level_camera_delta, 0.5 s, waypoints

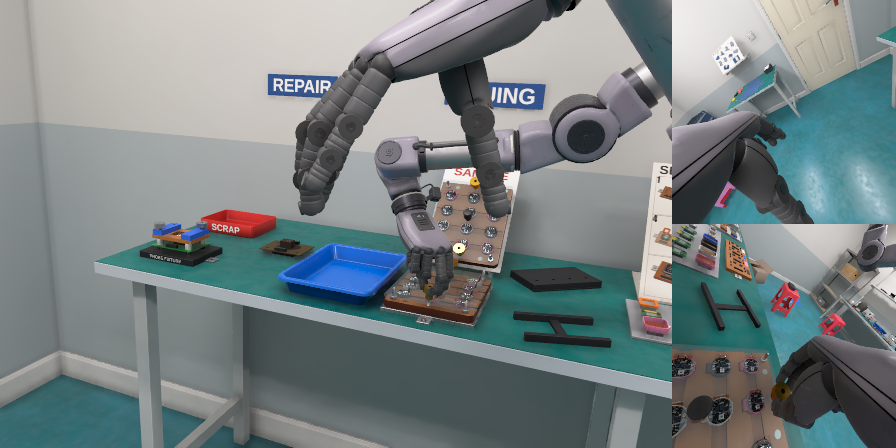R 183 362 966, 0 100 0, 44 0 -90, 17, tips 14 32 124, 22 64 125, 5 63 124, -11 40 64, -27 38 58. L 49 73 364, 0 100 0, 100 0 -7, 96, tips 15 12 123, 26 -105 124, 5 -106 125, -16 -106 122, -40 -102 103. Base. Camera 421, 1 25 97, 100 -4 0

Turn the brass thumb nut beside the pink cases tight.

R500501499500593500484t505532485i499484494m500486494r500500494l500500497 L500500500 B500500500
